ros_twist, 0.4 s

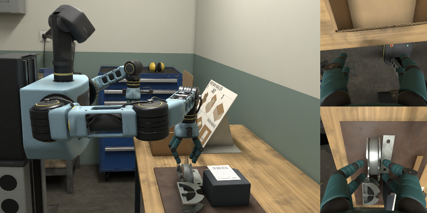R 467 0 92, 0 -1 -100, 99 11 0, 38, tips 19 -27 131, 19 27 131, -19 27 131, -19 -27 131. L 262 396 137, 0 0 -100, 0 -100 0, 112, tips 19 66 131, 19 -66 131, -19 -66 131, -19 66 131. Base. Camera 341 -1116 538, 3 97 -23, 100 -2 3

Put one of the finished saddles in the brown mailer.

right_twist: {linear: {x: -0.027, y: -0.004, z: -0.033}, angular: {x: 0.06, y: -0.43, z: 0.01}}
right_gripper: {position: 0.038}
right_thumb: {thumb_x: 0.000, thumb_y: 0.000, thumb_z: 0.000}
right_index: {index_x: 0.000, index_y: 0.000, index_z: 0.000}
right_middle: {middle_x: 0.000, middle_y: 0.000, middle_z: 0.000}
right_ring: {ring_x: 0.000, ring_y: 0.000, ring_z: 0.000}
left_twist: {linear: {x: 0.000, y: 0.000, z: 0.000}, angular: {x: 0.00, y: 0.00, z: 0.00}}
left_gripper: {position: 0.112}
left_thumb: {thumb_x: 0.000, thumb_y: 0.000, thumb_z: 0.000}
left_index: {index_x: 0.000, index_y: 0.000, index_z: 0.000}
left_middle: {middle_x: 0.000, middle_y: 0.000, middle_z: 0.000}
left_ring: {ring_x: 0.000, ring_y: 0.000, ring_z: 0.000}
cmd_vel: {linear: {x: 0.000, y: 0.000}, angular: {z: 0.000}}
